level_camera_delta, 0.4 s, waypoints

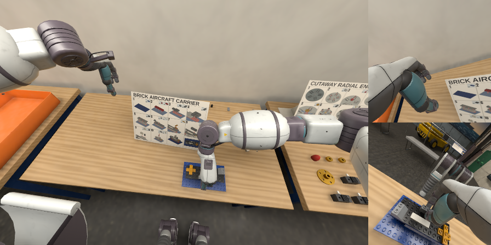R 105 658 146, -1 100 -1, -8 -1 -100, 9, tips 21 45 153, 29 74 155, 5 75 154. L -321 384 482, 0 100 0, 24 0 -97, 69, tips 21 -13 153, 30 -103 155, 6 -102 154. Base. Camera 734, 0 81 58, 100 0 0

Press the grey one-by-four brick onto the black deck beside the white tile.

R500512500500500500491t504528489i500480492m501491496 L500500500500500500499t500500500m500500500 B500500500
